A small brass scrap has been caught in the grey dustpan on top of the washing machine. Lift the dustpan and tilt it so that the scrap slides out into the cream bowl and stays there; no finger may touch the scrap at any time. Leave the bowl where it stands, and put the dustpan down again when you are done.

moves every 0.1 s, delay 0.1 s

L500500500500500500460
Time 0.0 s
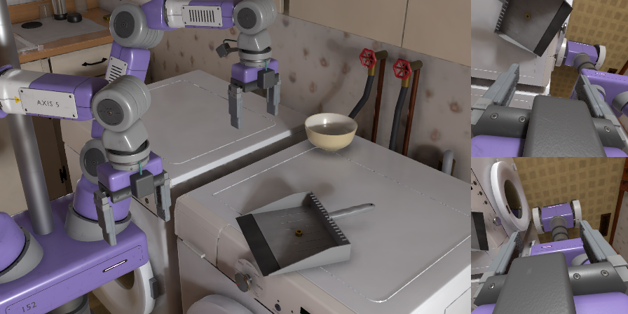C529 R457642439500600500423500437094e387593462 L510632525500600500423500436094e444588557

L504501498500497499460
L509503495501493497460
L515506492501488495500
L519510489501485493500
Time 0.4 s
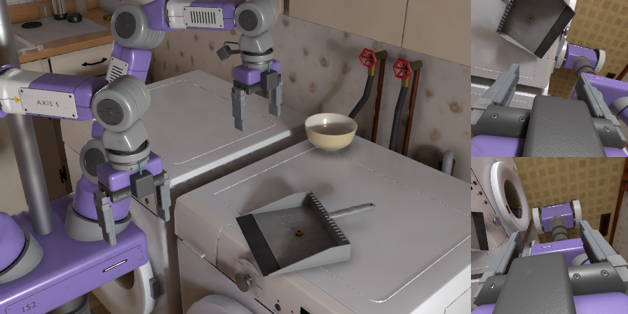C529 R457642439500600500423500437094e387593462 L513634523504600501430503429094e446588556

L521514489501484492500
L520518488500484492500
L520521489499484492462
L521523489499484491500
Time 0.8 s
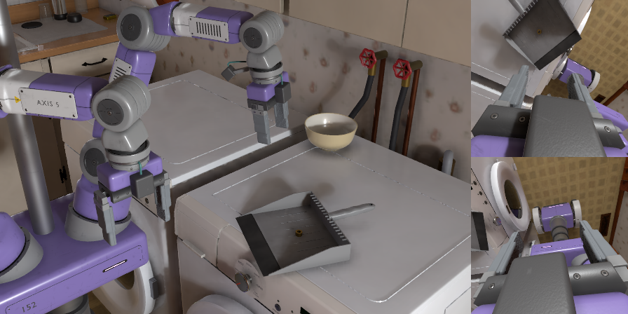C529 R457642439500600500423500437094e387593462 L523642517516599504452512413044e449589554

L521525489499484491500
L521527488498484492500
L521529488498484492500
L521531489498483491500
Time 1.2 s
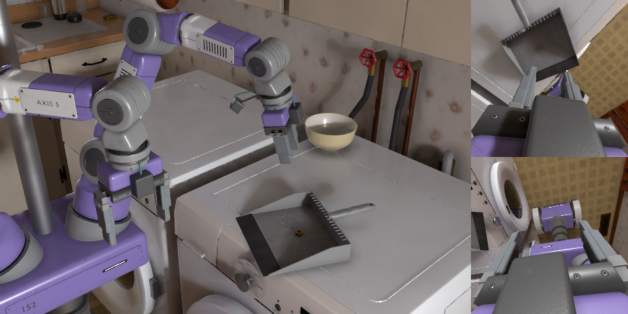C529 R457642439500600500423500437094e387593462 L532654513526596508476514404042e454590550

L520534489497484491500
L520535488496484491500
L521537488496484491500
L521538488496485491500
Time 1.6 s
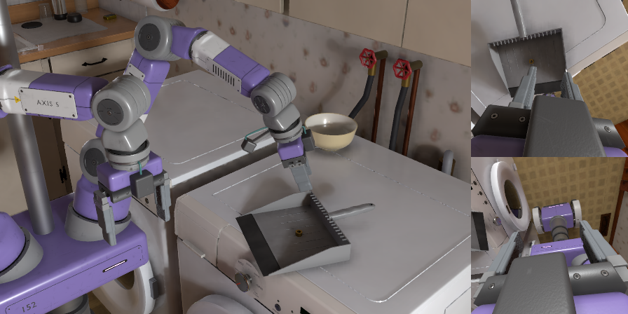C529 R457642439500600500423500437094e387593462 L540668508536593510499512401042e461593545

L520540489495485491500
L520540489495485490500
L518538490495487491500
L515533491495490493500
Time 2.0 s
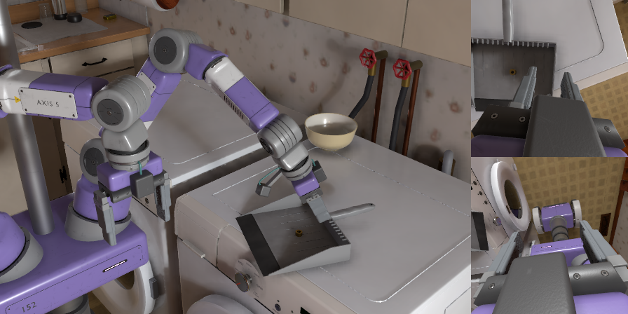C529 R457642439500600500423500437094e387593462 L549685504545588513521504402042e470598537

L510521494497493495500
L504509498
hold
hold
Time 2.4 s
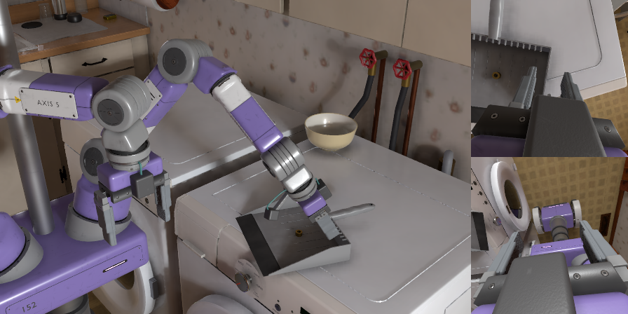C529 R457642439500600500423500437094e387593462 L551691502548587514527500404042e473601533

L500501501
L502509501
L505518502
L507525502
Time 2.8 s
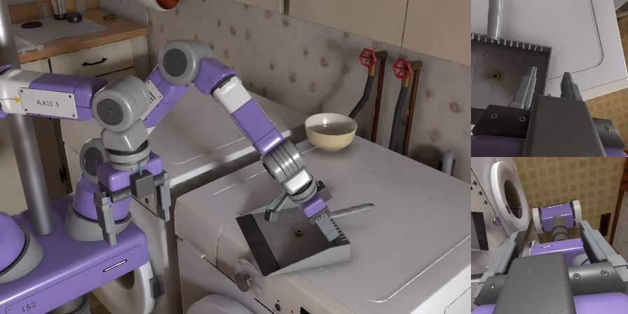C529 R457642439500600500423500437094e387593462 L553696503548587514527500404042e474602532

L507527502499500500500
L506525502
L505521502
L504516501500500500500
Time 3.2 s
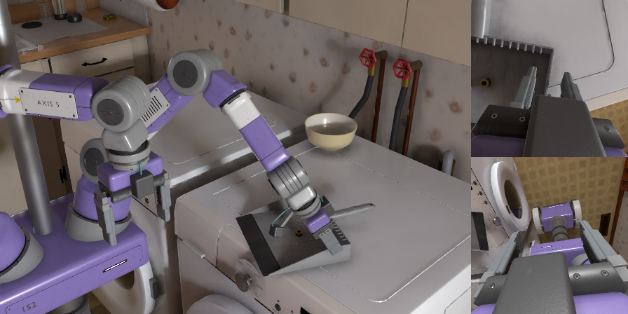C529 R457642439500600500423500437094e387593462 L555705503548587513527500404042e479607529

L504512501
L502507500
hold
hold
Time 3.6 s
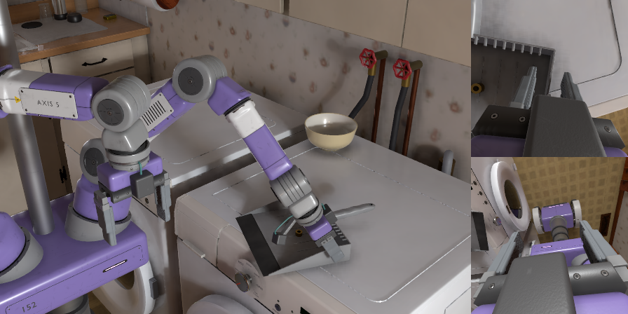C529 R457642439500600500423500437094e387593462 L556709504548587513527500404042e480609528

L500499500500500500460
L500499500500500500460
L500500500500500500460
hold
L500500500500500500461
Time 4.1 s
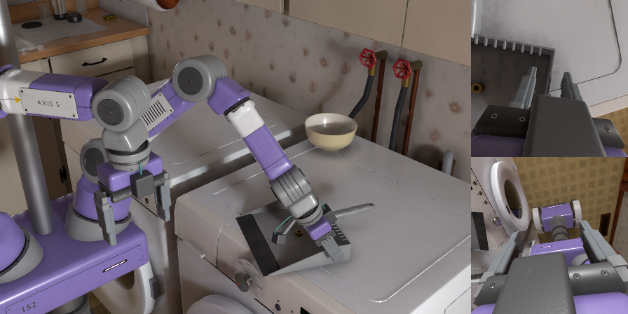C529 R457642439500600500423500437094e387593462 L556708504548587513527500404031e480608528

hold
hold
L500500500
L500498500
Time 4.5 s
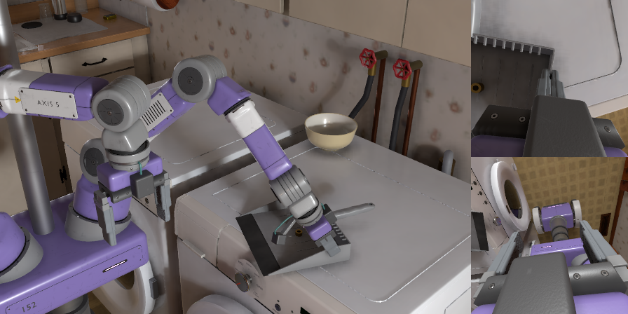C529 R457642439500600500423500437094e387593462 L556708504548587513527500404003e480608528

L500490500
L500480500
L499473500
L499473500
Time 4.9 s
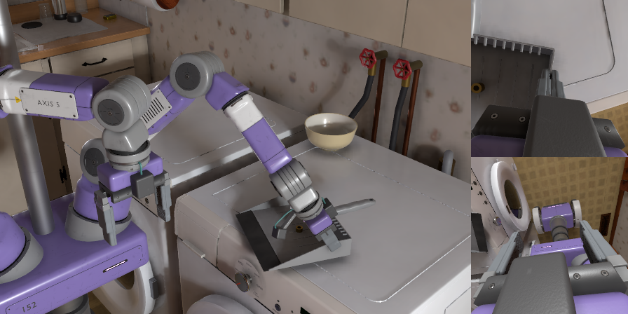C529 R457642439500600500423500437094e387593462 L556700504548587513527499404003e478606530

L500483500
L500494500
hold
hold
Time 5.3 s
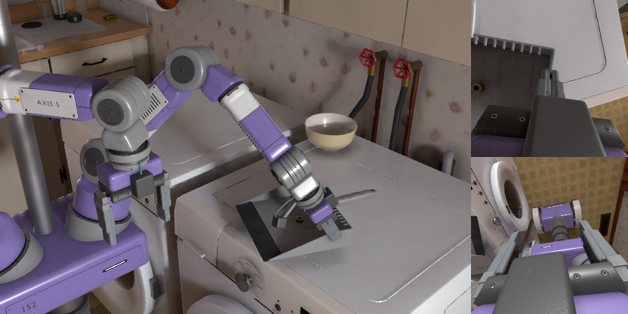C529 R457642439500600500423500437094e387593462 L556697504548587512527499404003e476604532

L502487507502503501500
L505476516503506501500
L509473530502510500500
L513478540501513500500
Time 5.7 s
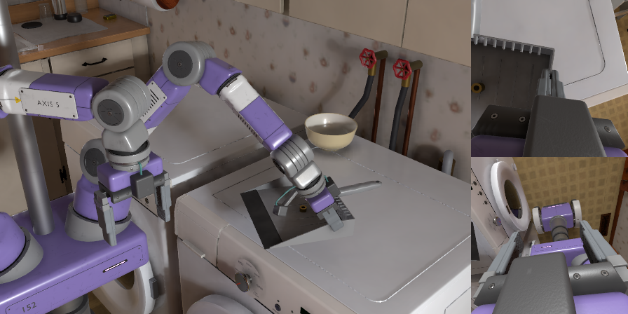C529 R457642438500600500423500437094e387593462 L558690510549586510518501402003e473601538

L515483547501515501500
L516487547502516501500
L516489548502517500500
L515490548502517500500
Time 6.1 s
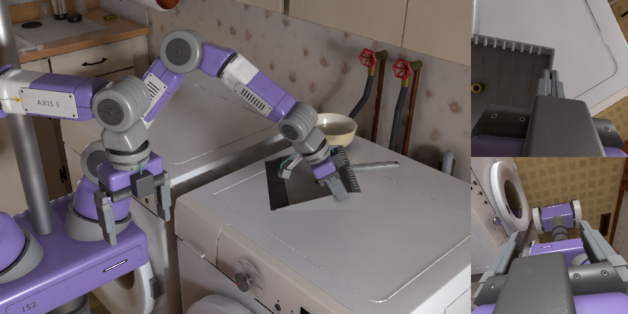C529 R457642439500600500423500437094e387593462 L565683533550587496492501400003e471600550

L515491550502517500500
L515494550502517500500
L516496550501517500500e508516530
L515496550501517499500e510520531
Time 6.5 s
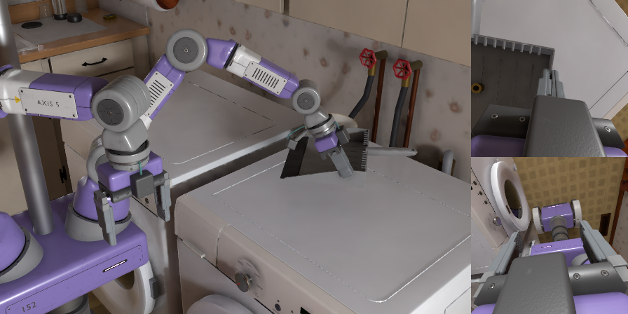C529 R457642438500600500423500437094e387593462 L572681553547587484467500406003e473604561

L514495552500517498500e510522530
L513493550500517496500e510524528
L513490549499516494500e510528529
L512488548497515492500e510532529
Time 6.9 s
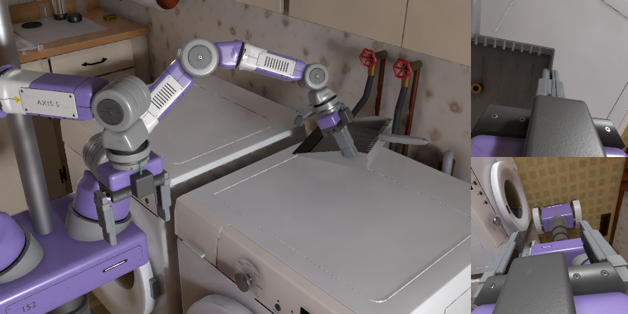C529 R457642439500600500423500437094e387593462 L577678572546584471447500415003e477616575

L509485545494514490500e509534527
L505483541493512489500
L501481533491508488500
L497480525489505487500
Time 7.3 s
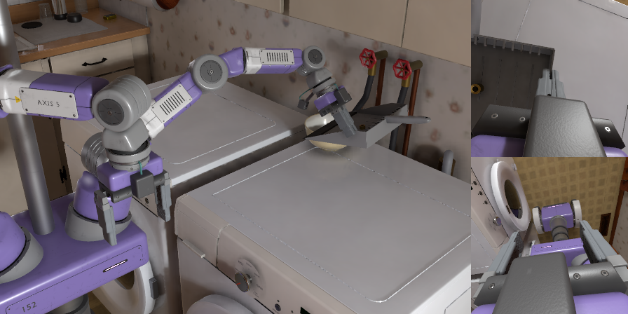C529 R457642439500600500423500437094e387593462 L579672589551572453432500427003e480630586

L493479520489502486500
L491478517489501486500
L489478515488500486500
L488479514487500486500
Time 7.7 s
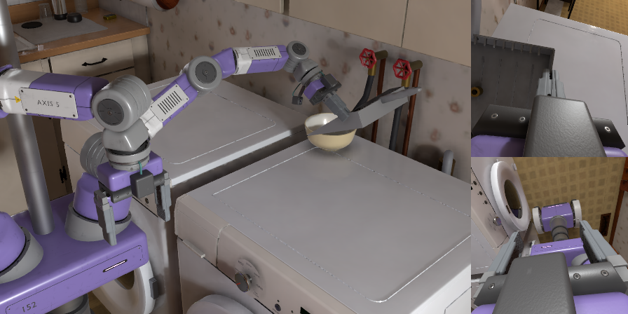C529 R457642439500600500423500437094e387593462 L574662597564547439430501428003e473632594

L486480514487500487500
L485481515488500487500
L484483516488500487500
L484485516488500487500
